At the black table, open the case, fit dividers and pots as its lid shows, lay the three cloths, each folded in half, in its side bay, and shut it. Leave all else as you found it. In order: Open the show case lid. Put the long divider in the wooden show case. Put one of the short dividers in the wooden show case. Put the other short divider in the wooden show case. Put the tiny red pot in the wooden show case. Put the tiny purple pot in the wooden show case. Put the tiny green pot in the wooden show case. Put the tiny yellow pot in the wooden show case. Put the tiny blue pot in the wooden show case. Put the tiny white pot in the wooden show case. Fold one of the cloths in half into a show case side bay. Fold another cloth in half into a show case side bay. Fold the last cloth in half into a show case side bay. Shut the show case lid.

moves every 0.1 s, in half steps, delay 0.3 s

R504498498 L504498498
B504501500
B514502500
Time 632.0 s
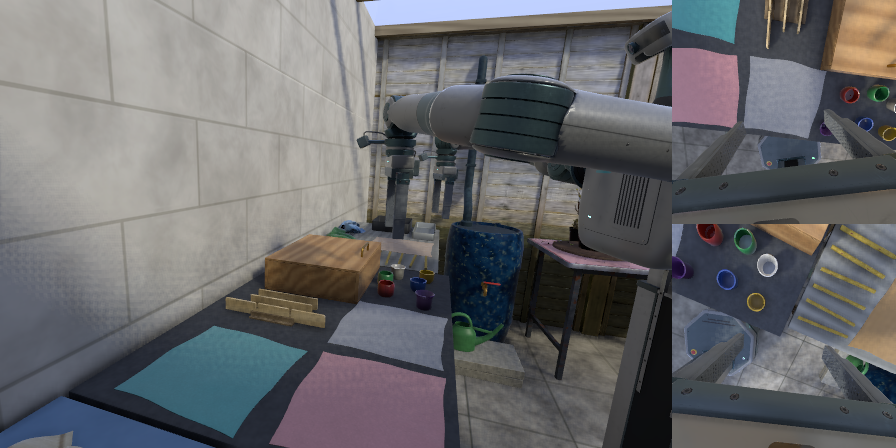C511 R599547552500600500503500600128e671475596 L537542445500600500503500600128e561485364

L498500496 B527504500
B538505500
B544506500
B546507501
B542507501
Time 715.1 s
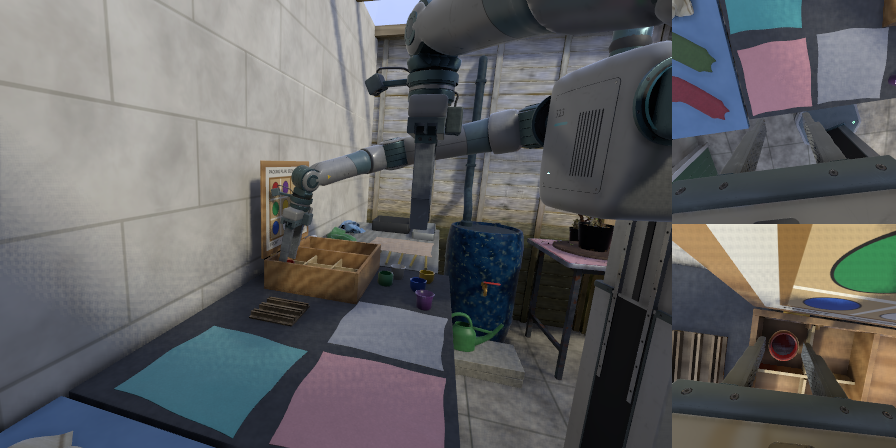C511 R467580509480598506530500595059e553493545 L534524376501600500530500595059e558469295

R606494469
R612502467499500498503
R612504467498500496500
R612504464
R611502465
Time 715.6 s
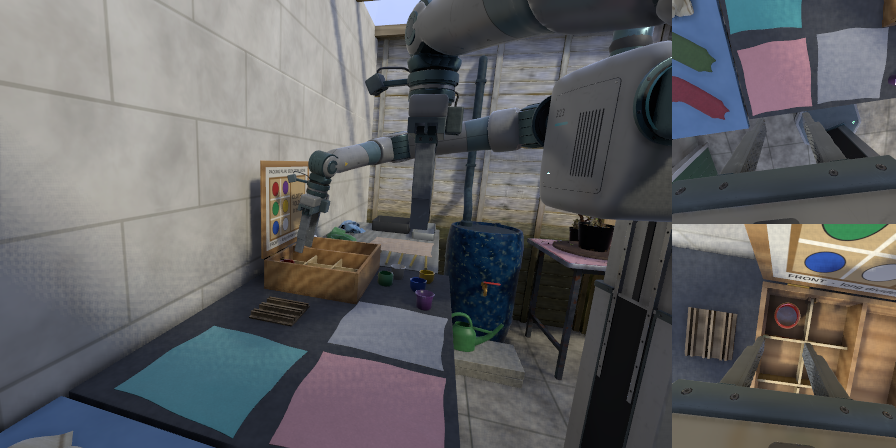C511 R479571505480598506530500595062e558488555 L534524376501600500530500595059e558469295

R613502466500500496504
R612502467
R612502467
R611504465e514508513
R611504465499500498503e508506507
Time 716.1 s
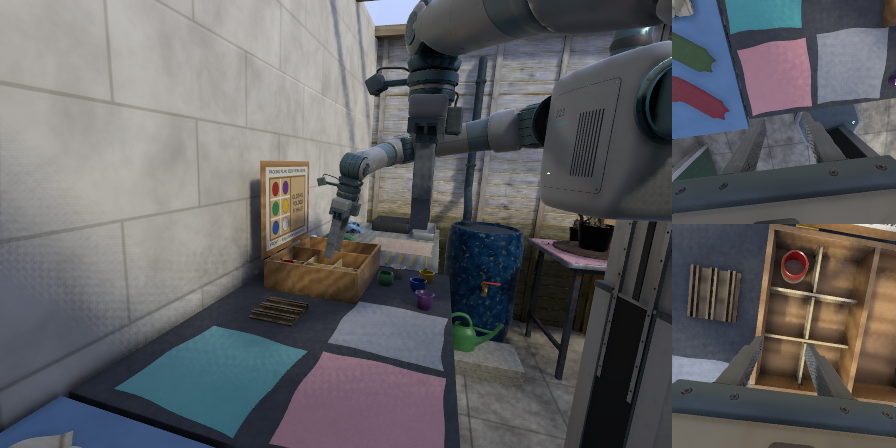C511 R502572498481598506530500595069e565489562 L534524376501600500530500595059e558469295

R612508467e506512503
R612510467498500496500
R610516468
R607522467
R607528467
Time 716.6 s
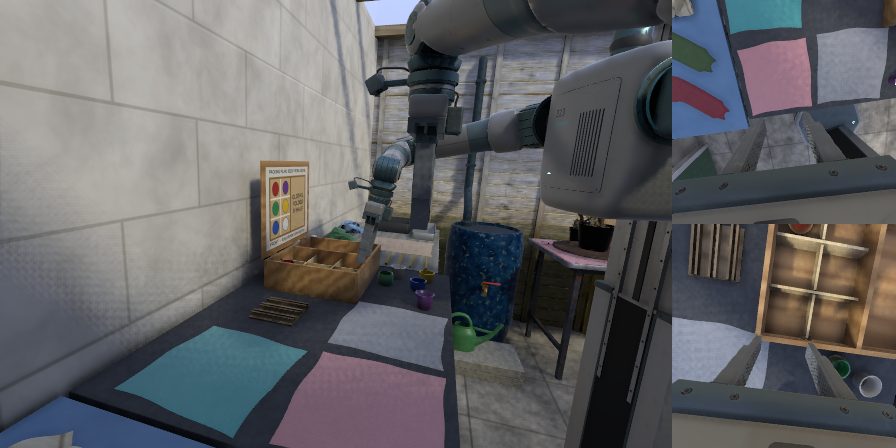C511 R525573490482598506530500595072e568491564 L534524376501600500530500595059e558469295

R607532467
R605534468
R603536467
R591548471
R576564477
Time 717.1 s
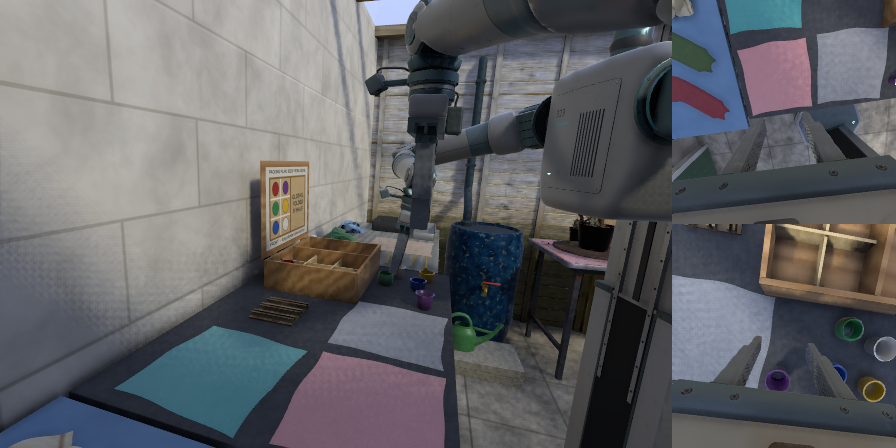C511 R548577483483598505530500595072e569498563 L534524376501600500530500595059e558469295

R550576484
R530580493e515548485
R514570497
R506556499
R503532501
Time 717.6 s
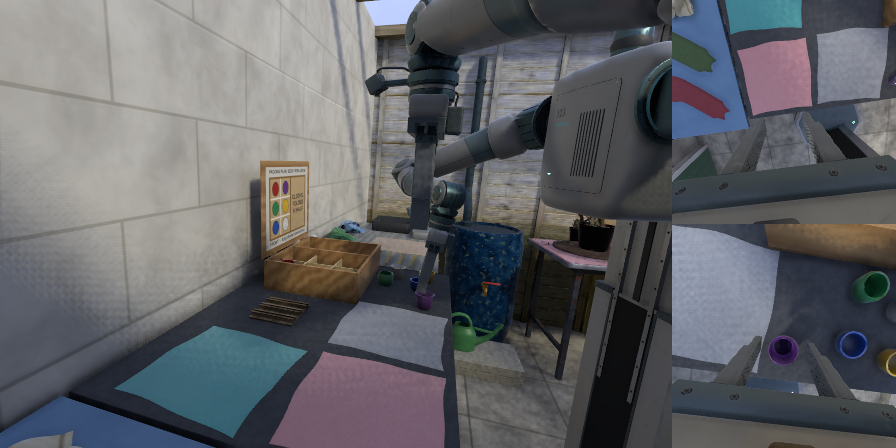C511 R567588477483598505530500595072e570513557 L534524376501600500530500595059e558469295

R503514501
hold
hold
hold
hold
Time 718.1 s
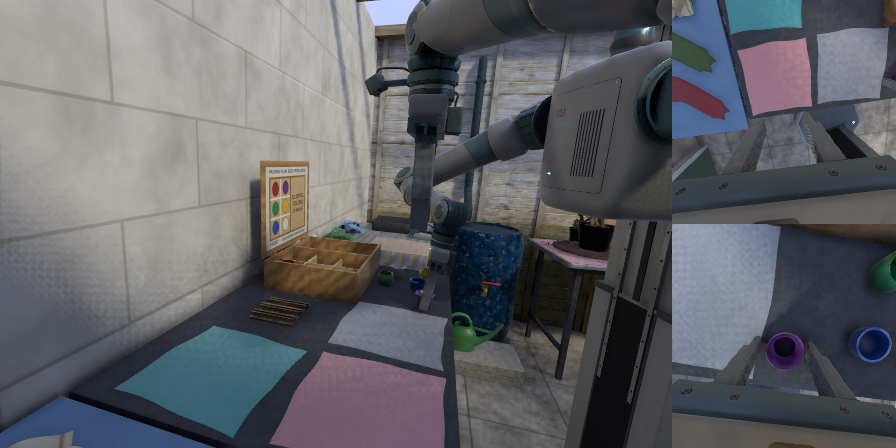C511 R569600477483598505530500595072e572518556 L534524376501600500530500595059e558469295

R502500499500500500496
hold
hold
R503498501500500500496
hold
R503498501500500500496
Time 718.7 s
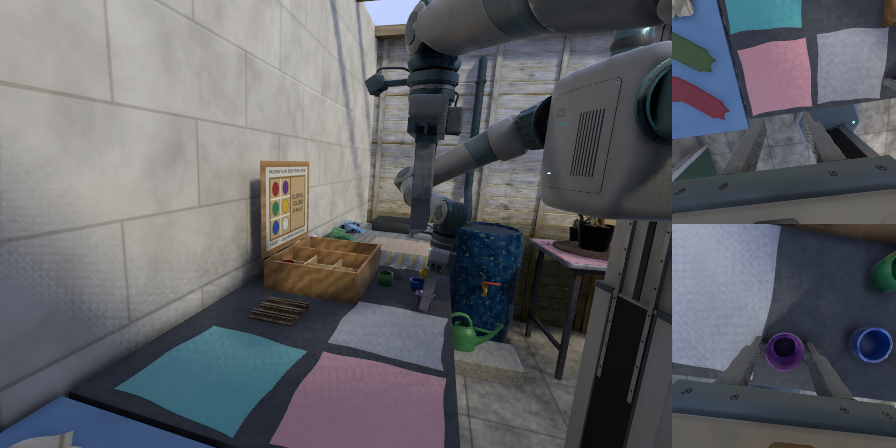C511 R569600477483598505530500595068e572518556 L534524376501600500530500595059e558469295

hold
R500498500500500500496
hold
R500498500501500502496
hold
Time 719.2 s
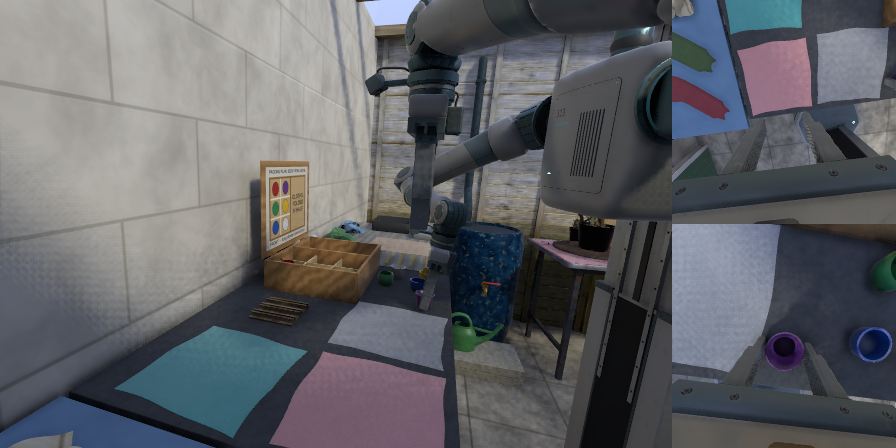C511 R569600477484599505530500595056e572518556 L534524376501600500530500595059e558469295

R503500501500500500496
hold
hold
hold
hold
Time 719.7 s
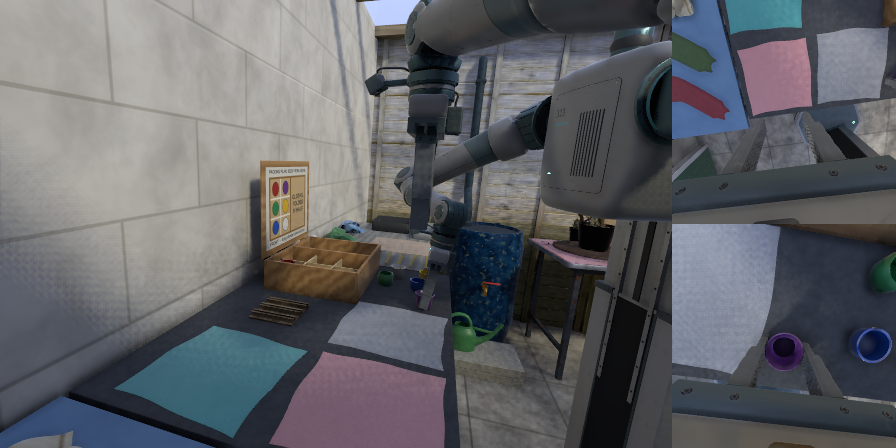C511 R569600477483598505530500595053e572518556 L534524376501600500530500595059e558469295

R501478502
R496456502
R490428503
R483414507
R465414519
R445420532
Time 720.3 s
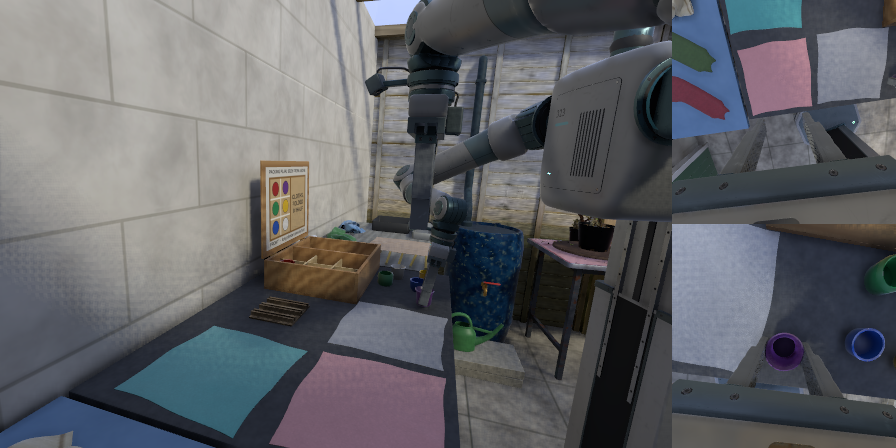C511 R569598477483598505530500595053e571517556 L534524376501600500530500595059e558469295

R430430543
R419438548
R416444550
R412448552
R411456553501500502500
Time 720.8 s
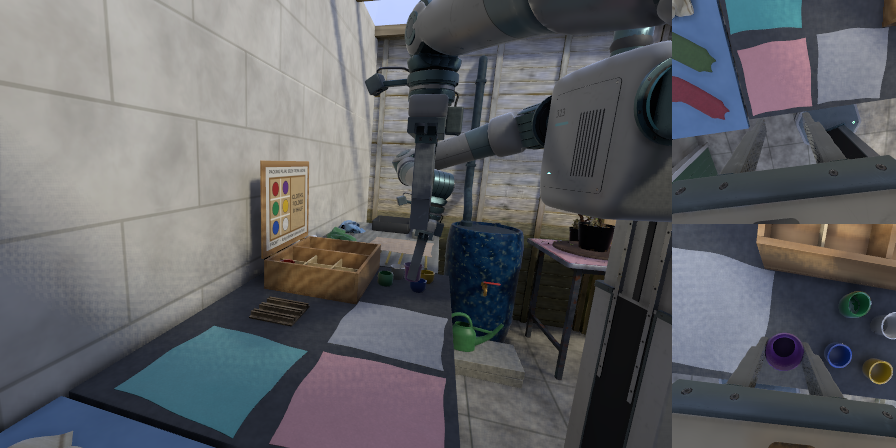C511 R558580483484599505530500595053e570503562 L534524376501600500530500595059e558469295

R407468555e515452524
R405480556
R403488555
R402494558
R402496558
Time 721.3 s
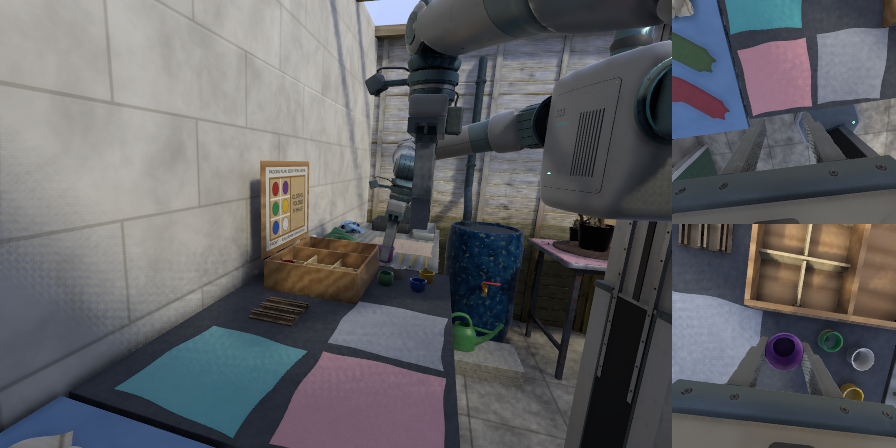C511 R539571494484599506530500595053e574491570 L534524376500600500530500595059e558469295

R402498558
R403496555
R403496555
R403496555
R404498557
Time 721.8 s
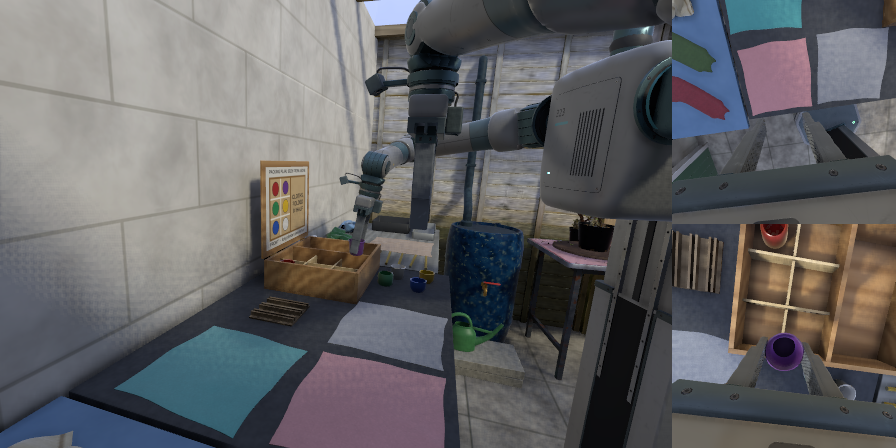C511 R518570506484599505530500595053e576486572 L534524376500600500530500595059e558469295

R404498557e471496477
R404498557e467494473
R403496555
R401496556
R404500554
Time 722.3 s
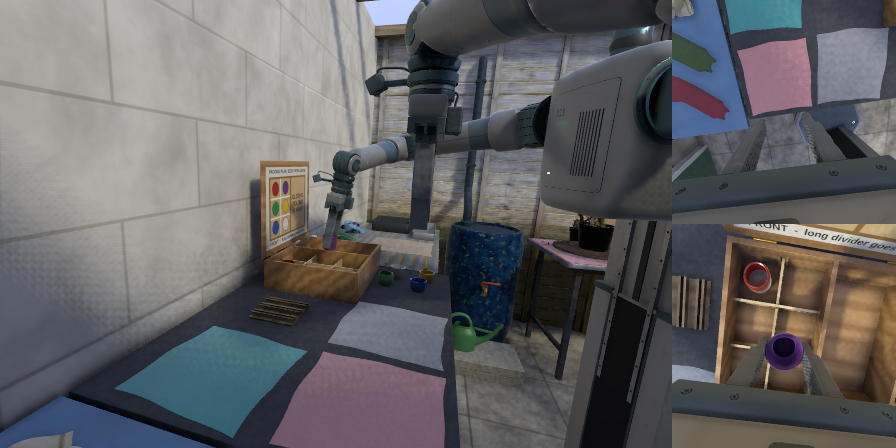C511 R498571518484599505530500595053e572485569 L534524376500600500530500595059e558469295

R419524548
R437550539
R462572523
R483578511
R496570502
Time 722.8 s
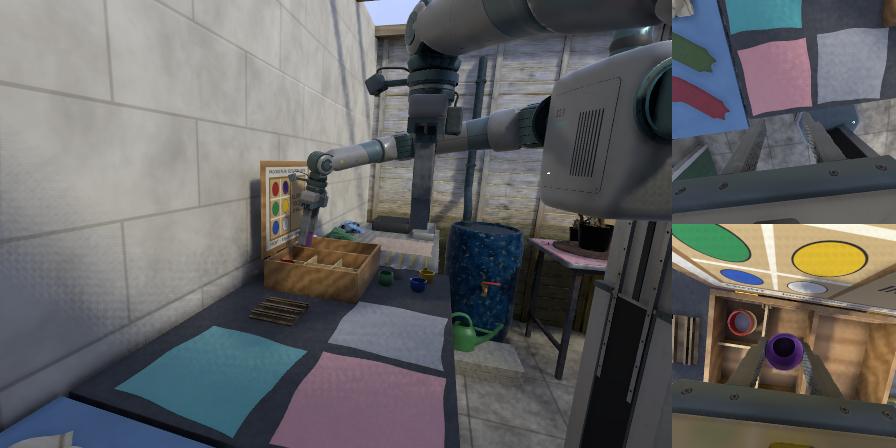C511 R478573529484599505530500595053e565486562 L534524376500600500530500595059e558469295

R504556498
R504536498
R504524500
R503514501
R502510499
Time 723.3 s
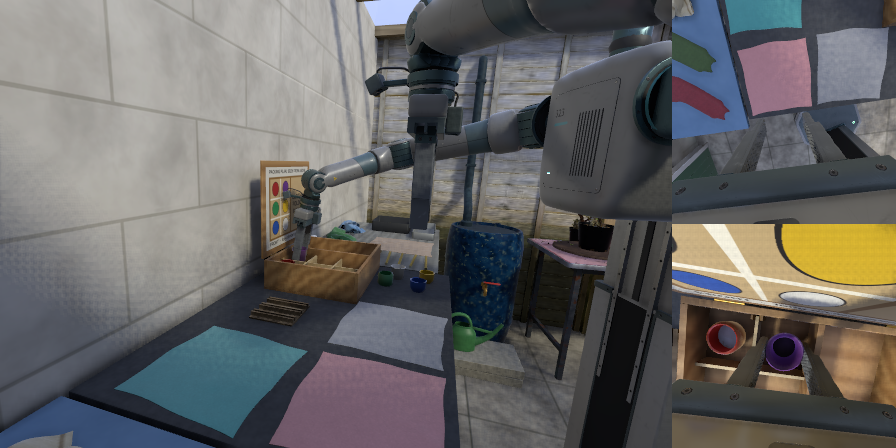C511 R474587531484598506530500595053e561493557 L534524376500600500530500595059e558469295

hold
hold
hold
R502500499500500500510
R502500499500500500508
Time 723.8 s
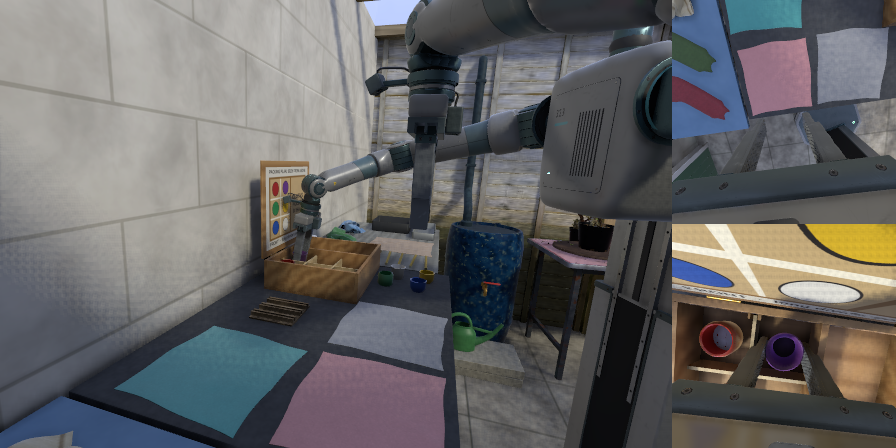C511 R474590531483598506530499595053e561496556 L534524376500600500530500595059e558469295

hold
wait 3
R504478500
R504454500
R504424500
R511408499
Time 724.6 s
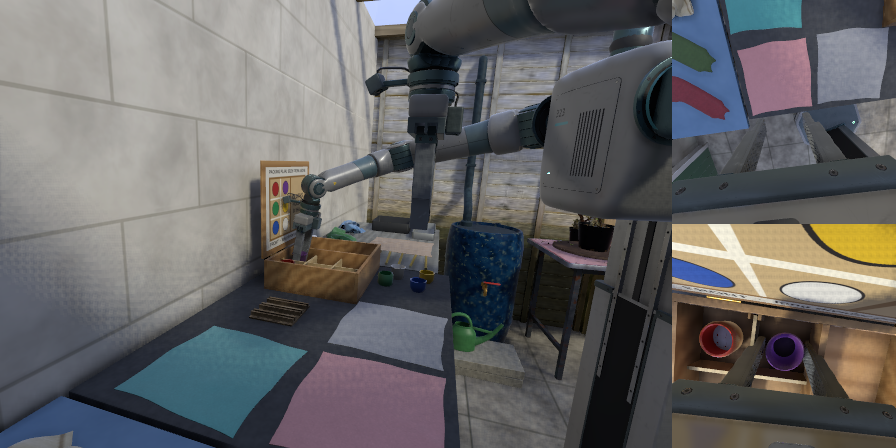C511 R474590531484598506530499595061e561496555 L534524376501600500530500595059e558469295

R533412494
R559428491499500498503
R585456488498500496500
R604480487
R615496485497500495500
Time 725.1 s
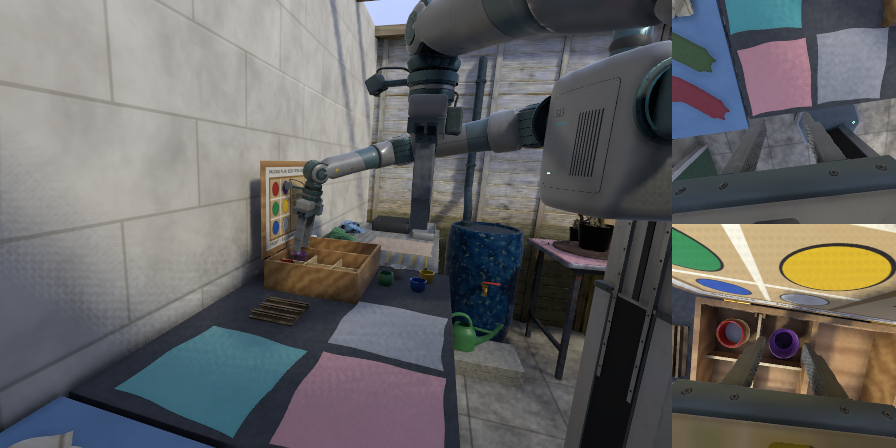C511 R476577531483598506530499595061e563489560 L534524376501600500530500595059e558469295

R621502484e555492547
R621504484497500495500
R620502482497500495503
R620502482497500495500
R620504482497500495500
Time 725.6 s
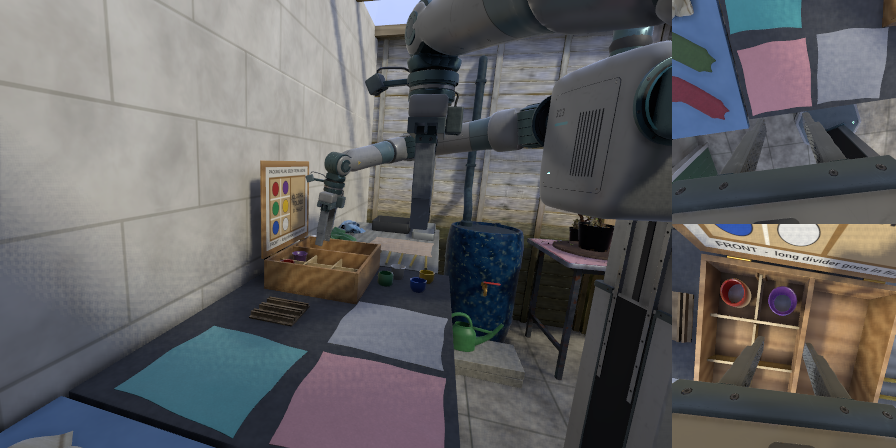C511 R496572528485599505530500595064e575485571 L534524376501600500530500595059e558469295

R621504484499500494500
R623504483499500494500
R620502482497500495500
R618506482497500495503e550496525
R607524483
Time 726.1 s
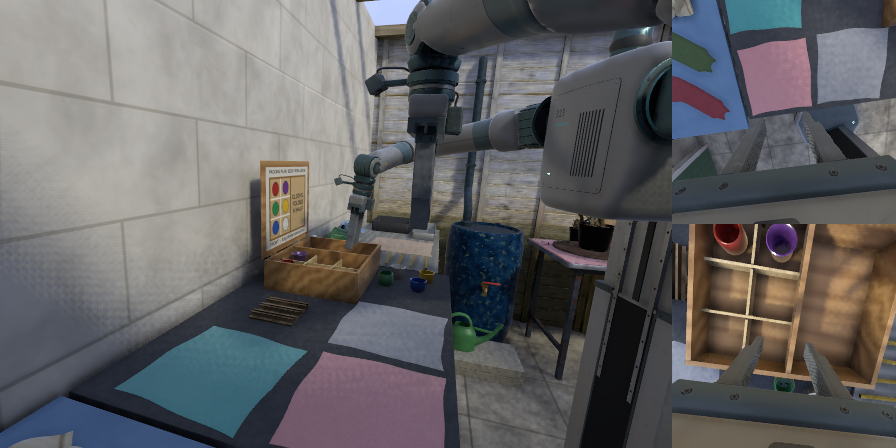C511 R521573525488599504530500595067e588485580 L534524376501600500530500595059e558469295

R590548485498500496500
R559578491
R531596494
R512600498
R504594498
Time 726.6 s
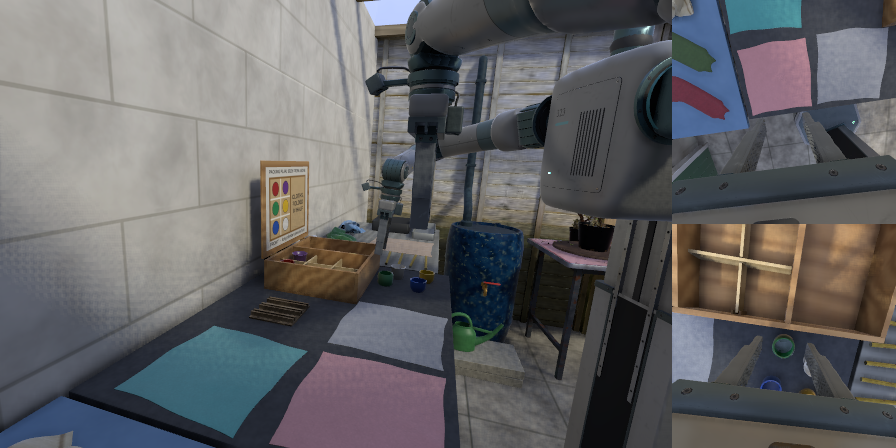C511 R544576521490599502530501595070e599485586 L535524376501600500530500595059e558469295

R502576499
R504558498500500500500
R504534498
hold
hold
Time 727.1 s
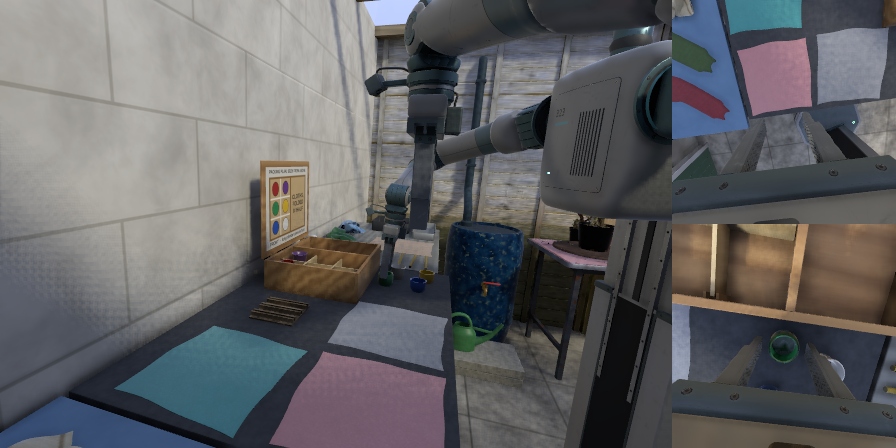C511 R547596521491600502530501595070e598494583 L534524376501600500530500595059e558469295

hold
hold
R502498499500500500496
hold
R502498499500500500496
hold
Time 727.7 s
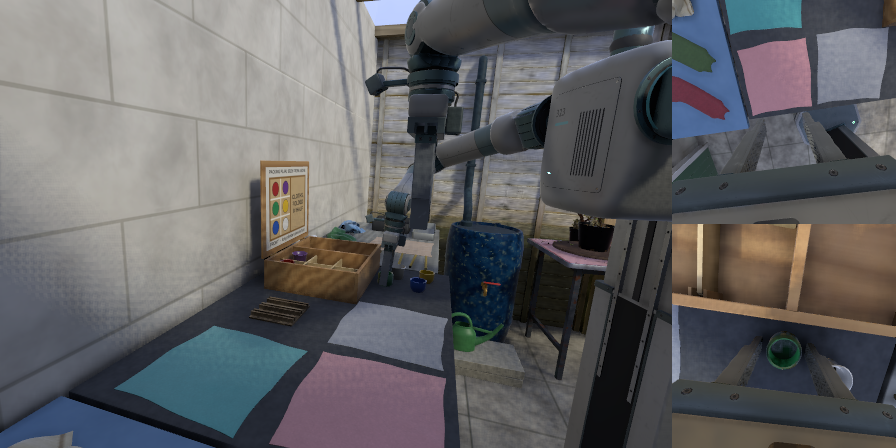C511 R548601521491600502530501595070e597496583 L534524376500600500530500595059e558469295

R502498499500500500496
hold
R502498499500500500496
hold
R502498499500500500496
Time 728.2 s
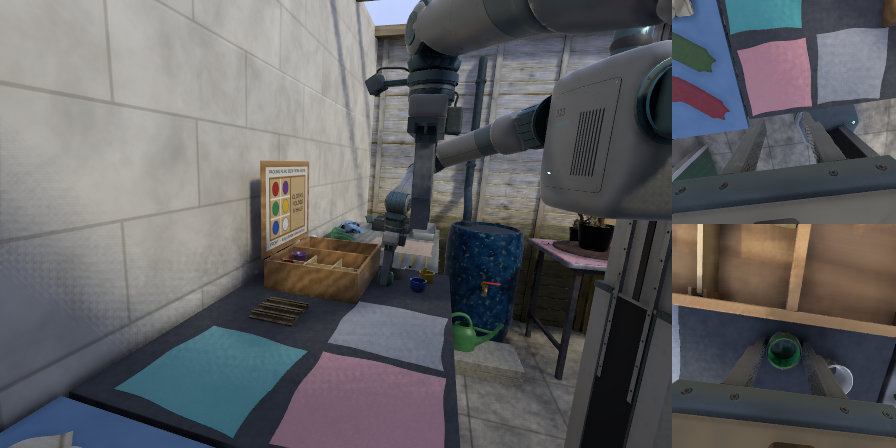C511 R548601521492600502530501595059e597496583 L534524376501600500530500595059e558469295

hold
R502498499500500500496
hold
R502498499500500500496
hold
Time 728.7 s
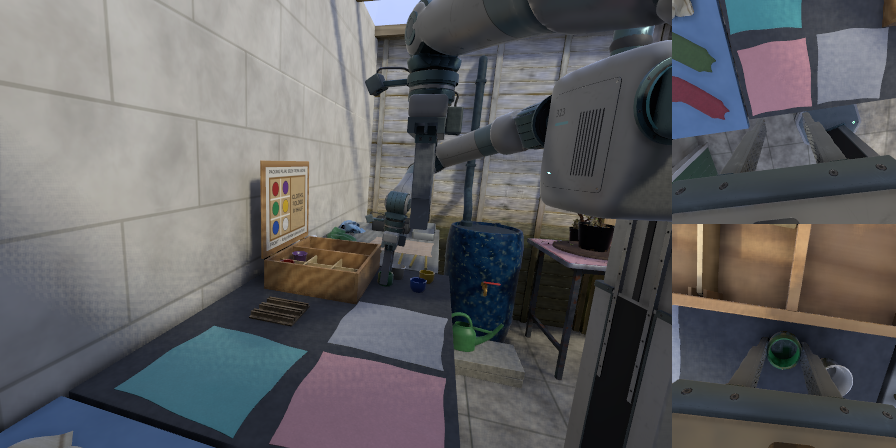C511 R548601521492600502530501595051e597496582 L534524376501600500530500595059e558469295

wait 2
R500476500
R500454500e498474505
R500424500501500502500
R500406500503500501500
R500392500
R497388499
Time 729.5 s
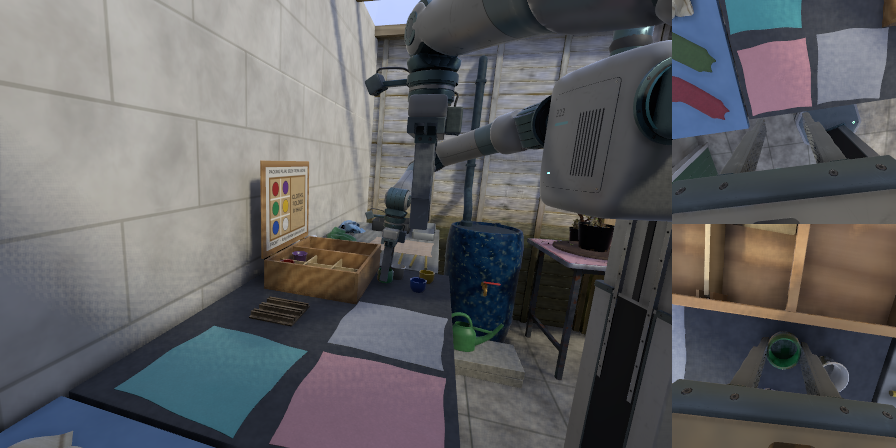C511 R547596521492600502530501595048e597495583 L534524376501600500530500595059e558469295

R481396494
R458414486
R429444475
R407472467
R396490463e409500449
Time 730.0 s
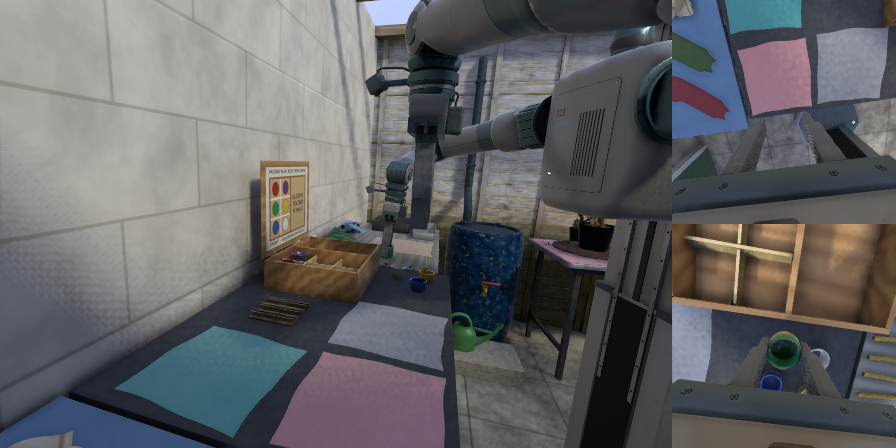C511 R546577521491600503530500595048e599486586 L534524376500600500530500595059e558469295

R392496461
R392498461
R392498461
R390498462
R390498462
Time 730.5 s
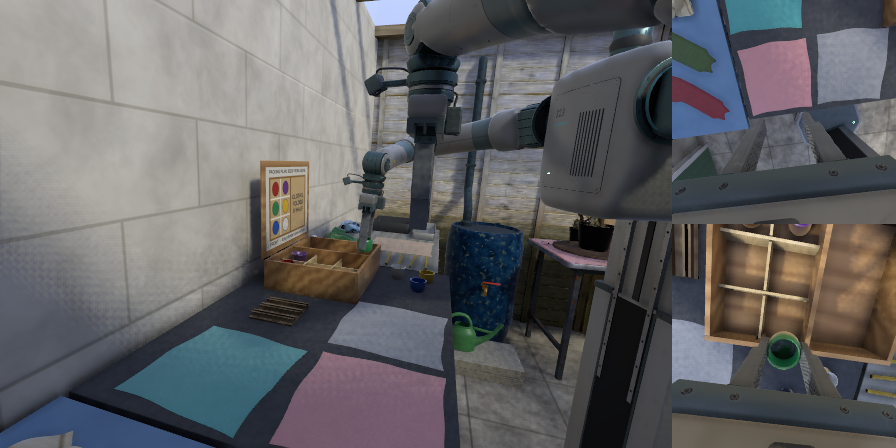C511 R528570515492600503530500595048e584484578 L534524376501600500530500595059e558469296

R390498462
R393502463
R405524467
R425548475
R455572484
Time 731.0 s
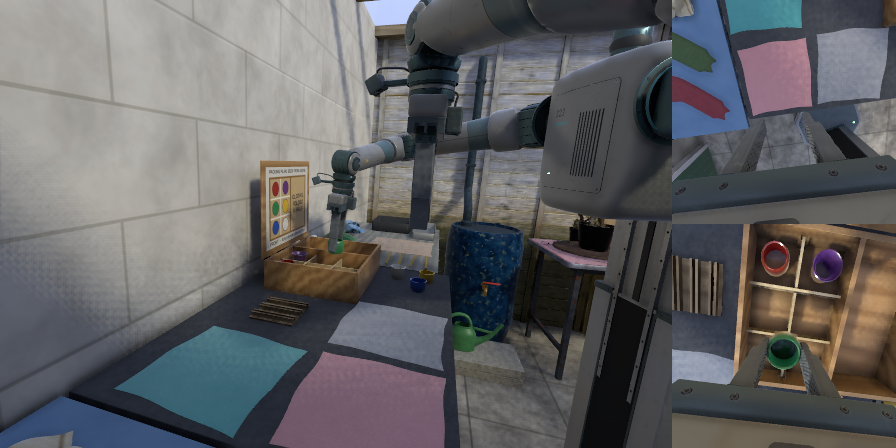C511 R502571506492600503530500595048e568486565 L534524376500600500530500595059e558469295

R480580493
R497572499
R503558501
R503538501
R502524499
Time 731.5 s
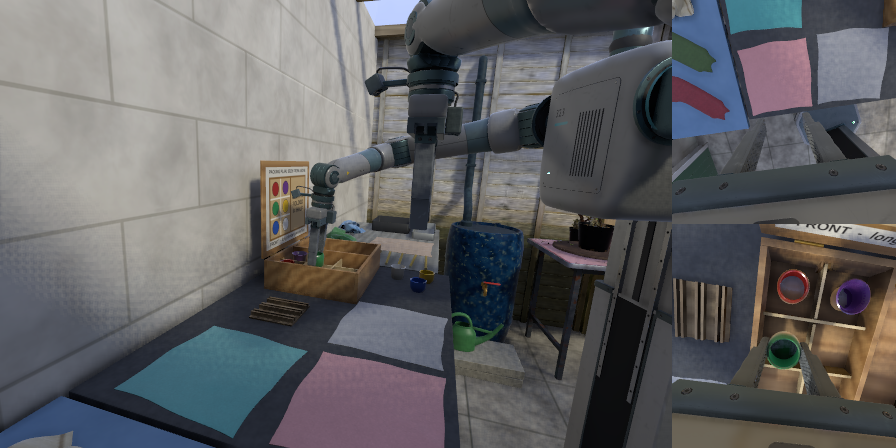C511 R489582502492600503530500595048e558492553 L534524376501600500530500595059e558469295

R502514499
R503510501
hold
R503502501
hold
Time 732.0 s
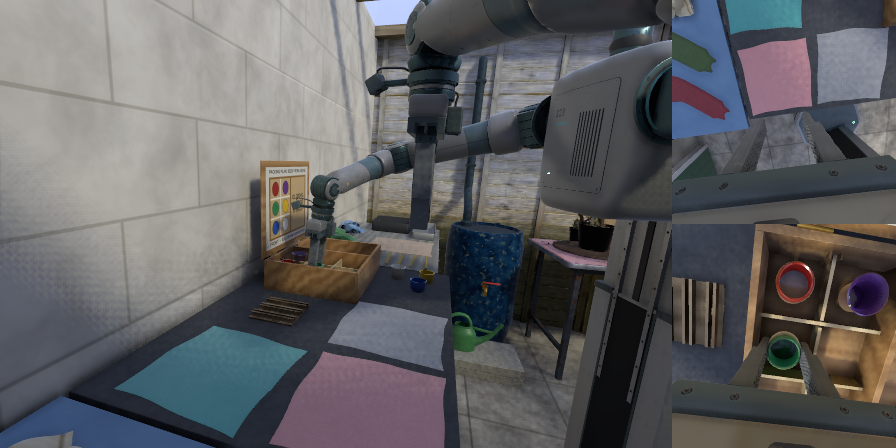C511 R489590502491600503530500595048e558497552 L534524376500600500530500595059e558469295

hold
hold
R503498501500500500511
hold
R502498499
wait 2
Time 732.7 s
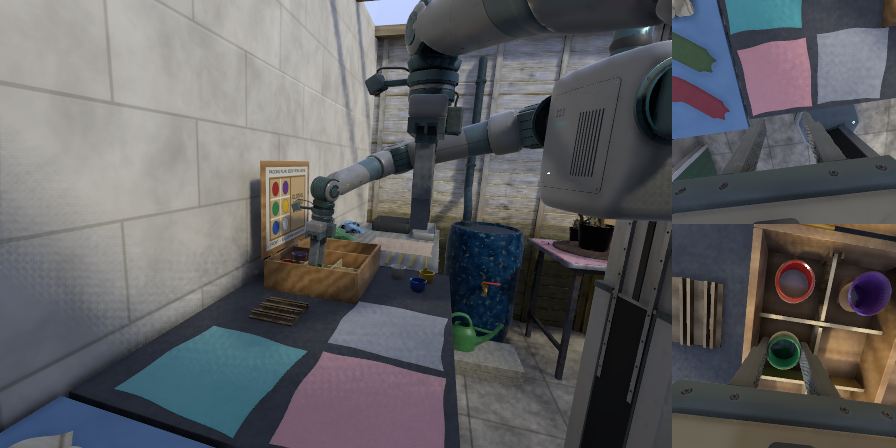C511 R489591502491600503530500595048e558497551 L534524376501600500530500595059e558469295

hold
hold
R503478501e496484500
R504454500
R504426500
R509410500
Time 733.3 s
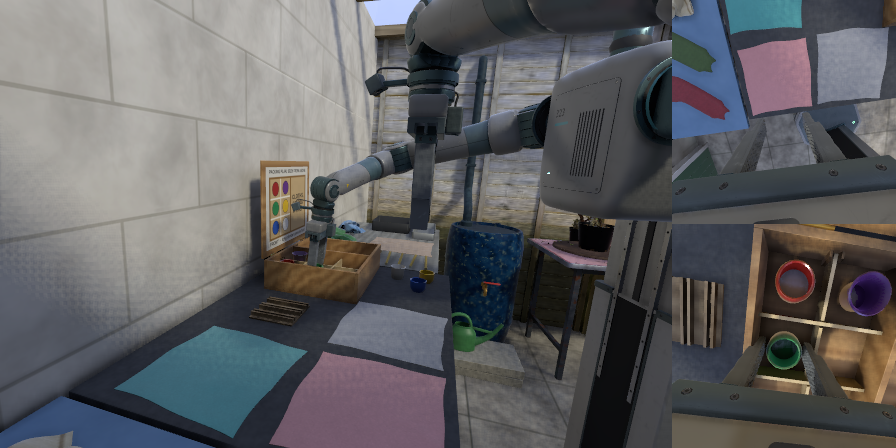C511 R489591502491600503530500595059e558497551 L534524376501600500530500595059e558469295

R528412505
R552426513499500498503
R579454523
R599478531
R608494532501500497500
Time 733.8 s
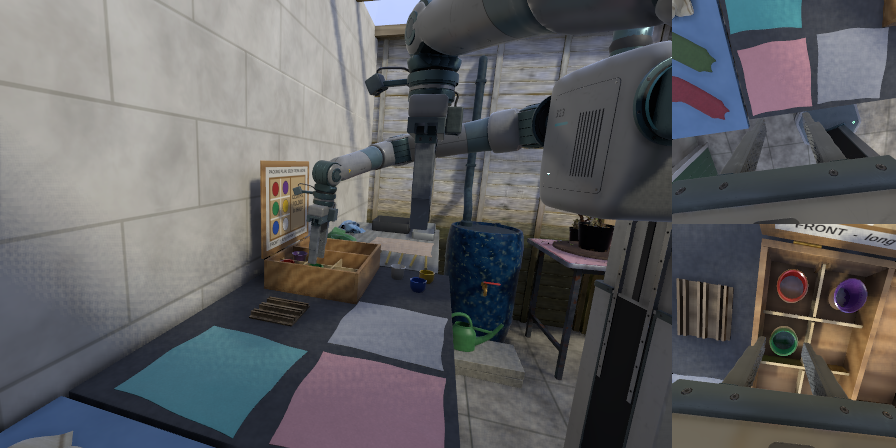C511 R491577502491600503530500595059e559489555 L534524376501600500530500595059e558469295

R614502534501500497505
R614504534500500496500
R614504534
R613502532
R613502532498500496504e572492549
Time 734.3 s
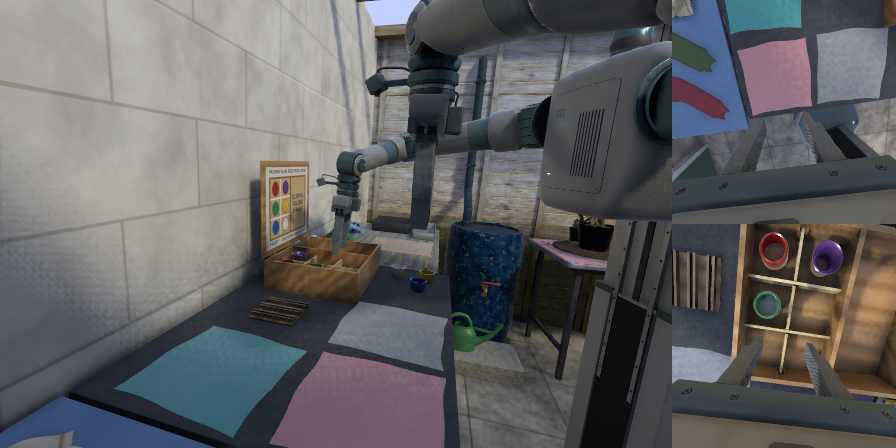C511 R510572508492600503530500595067e571486568 L534524376501600500530500595059e558469295

R614504534e576492548
R614506534e576490543
R613510532
R613514532501500497500
R611518533
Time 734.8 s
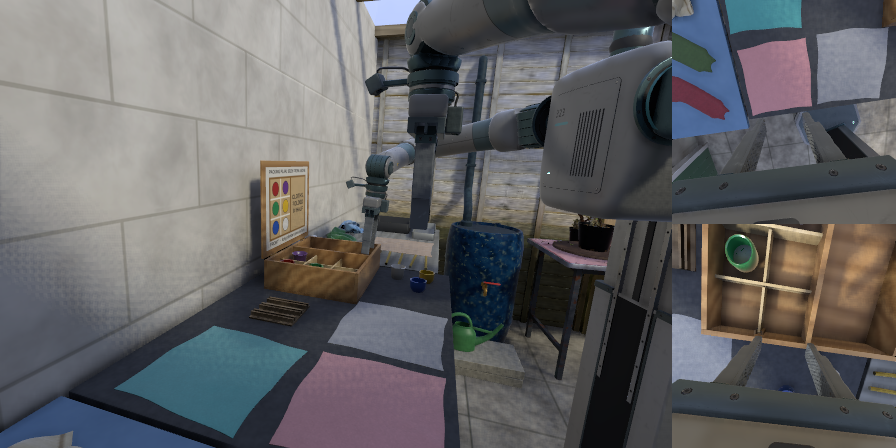C511 R533573515493600502530500595071e587485580 L534524376501600500530500595059e558469295

R611522533
R608526532
R608528532
R607528533
R606532531499500498500
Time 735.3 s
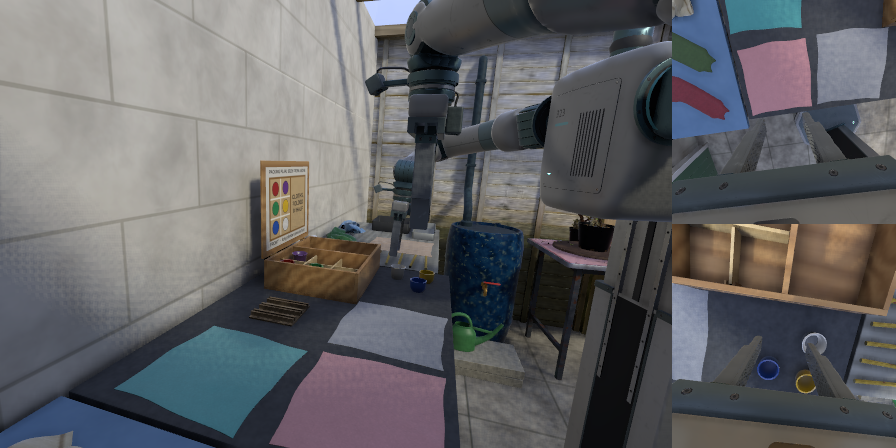C511 R557576522494600502530500595071e606485588 L534524376501600500530500595059e558469295

R595544528
R580560522
R555574513
R530578504
R513570500
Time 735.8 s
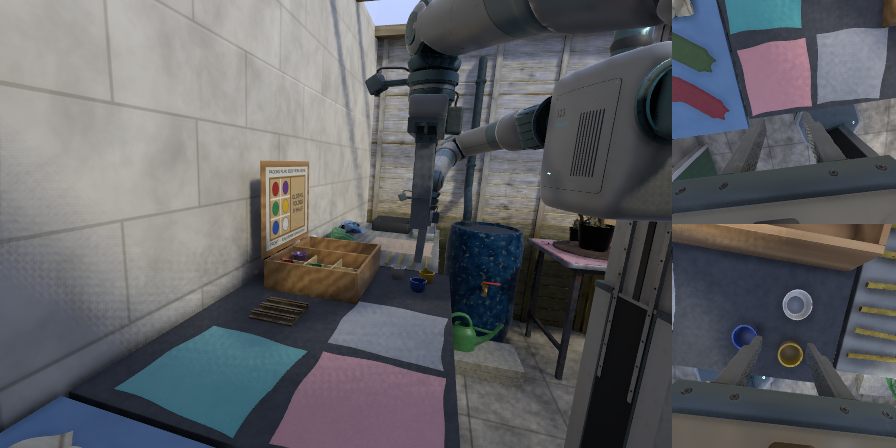C511 R578583529495600502530500595071e624483593 L534524376501600500530500595059e558469295

R507556496
R505534497
hold
hold
hold
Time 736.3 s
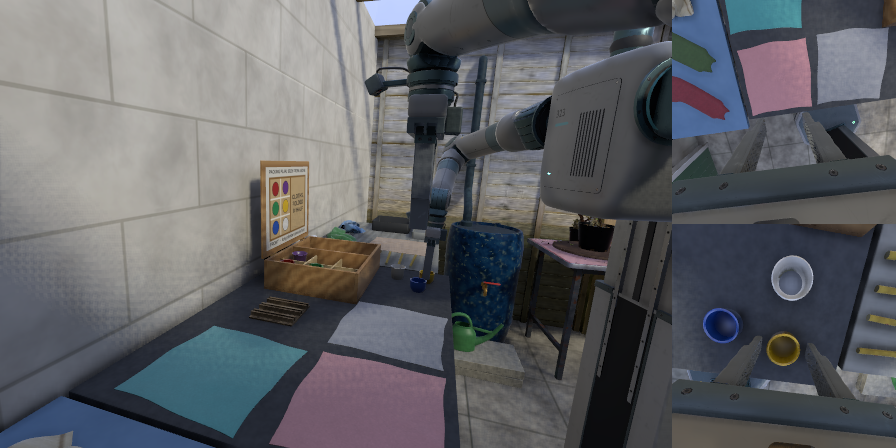C511 R585598530495600502530500595071e625487593 L534524376501600500530500595059e558469296

R500498500
hold
R500498500500500500496
R502498499
R502498499500500500496
hold
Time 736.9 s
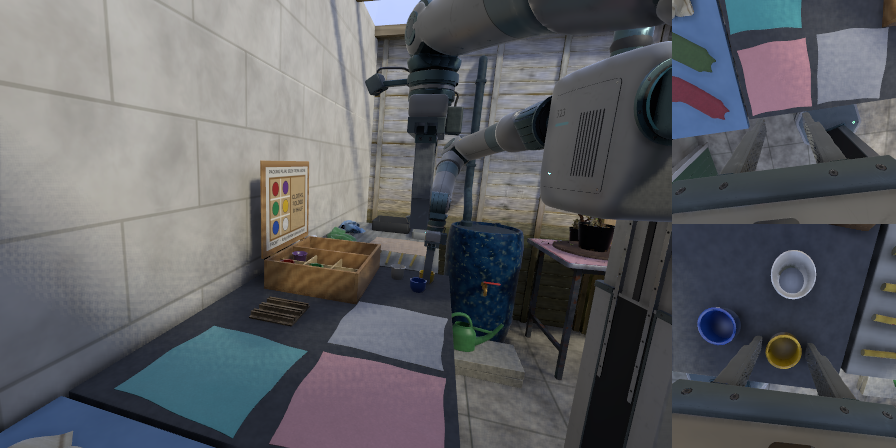C511 R585600530495600502530500595071e624489592 L534524376500600500530500595059e558469296

R502498499500500500496
hold
R502498499501500502496
hold
R504498498500500500496
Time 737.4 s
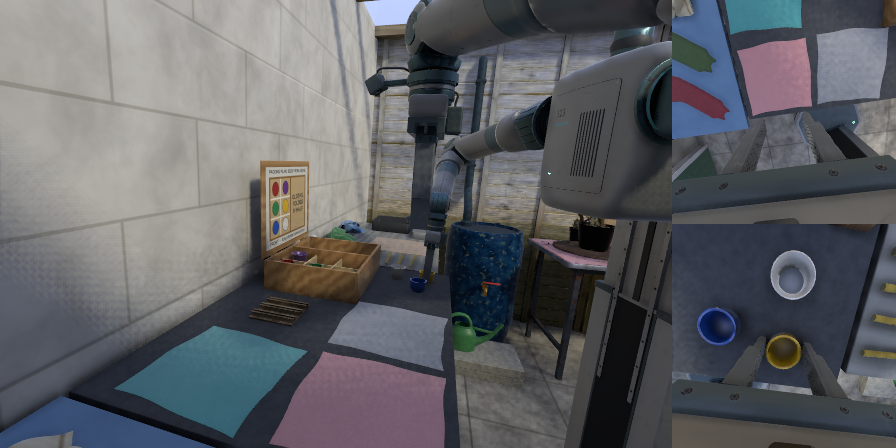C511 R585600530495600502530500595059e624488592 L534524376501600500530500595059e558469296

hold
R502498499500500500496
hold
hold
hold
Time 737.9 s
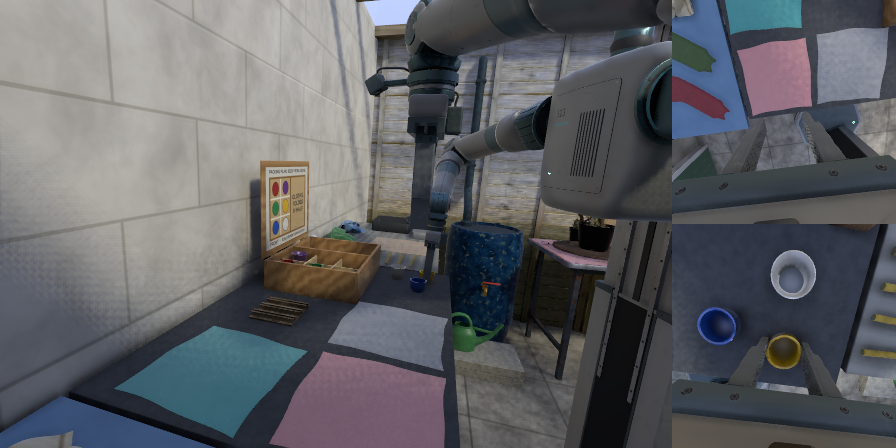C511 R586600530495600502530500595052e624488592 L534524376501600500530500595059e558469296

R500478500
R496456500
R489430501
R484414500
R461412499
R437420493e474480498
R418432492e451488493
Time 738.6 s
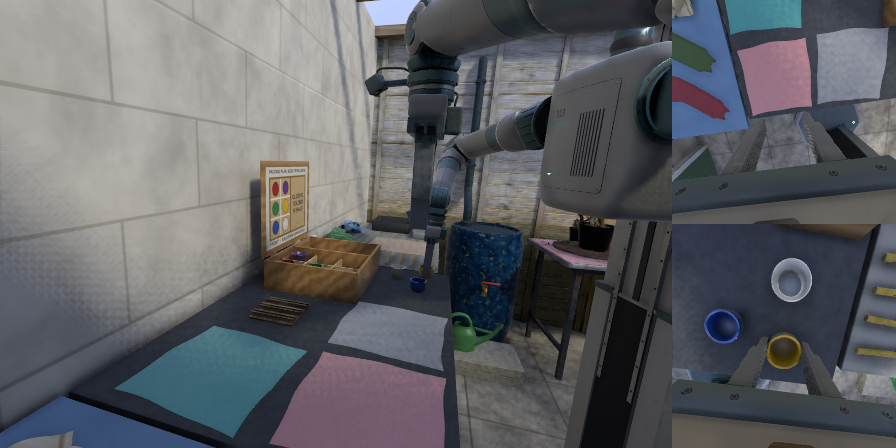C511 R584595531495600502530500595051e626486593 L534524376501600500530500595059e558469296

R407438489
R403444489
R400448488
R398456489
R394466489
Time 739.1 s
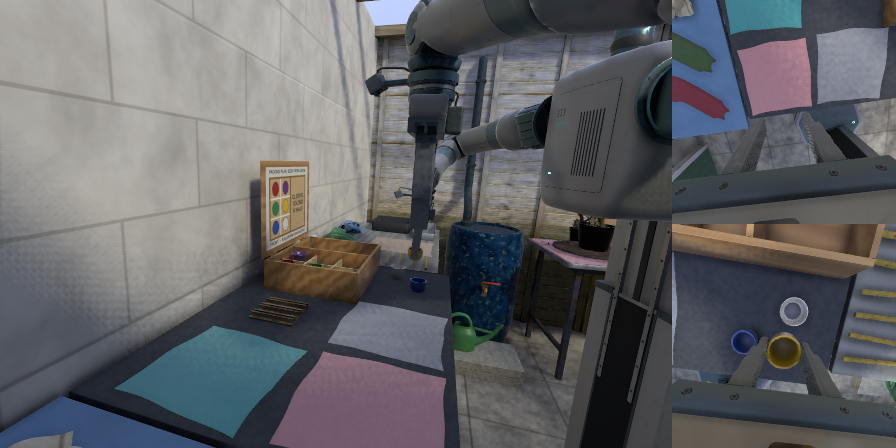C511 R571579530495600502530500595051e622482593 L534524376501600500530500595059e558469296

R391478489
R390488489e415502469
R388494490
R388496490
R388498490
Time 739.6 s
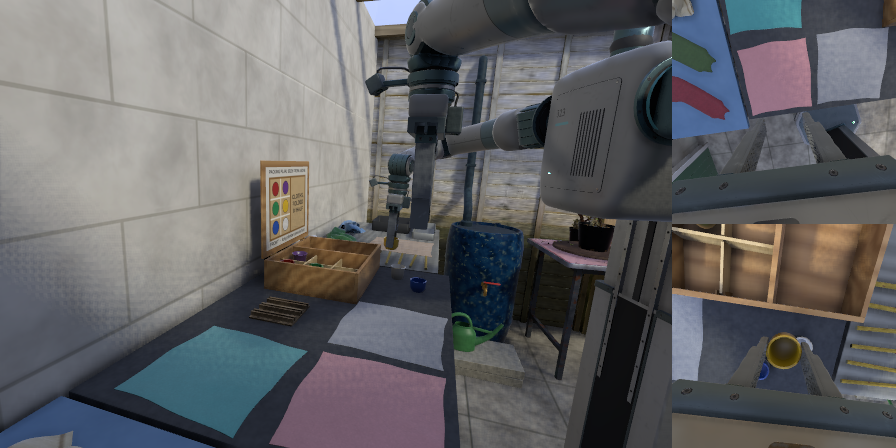C511 R549571528496600502530500595051e607482589 L534524376500600500530500595059e558469296

R388496490
R391498491
R391498491
R391498491e420504445
R391502491e424504444
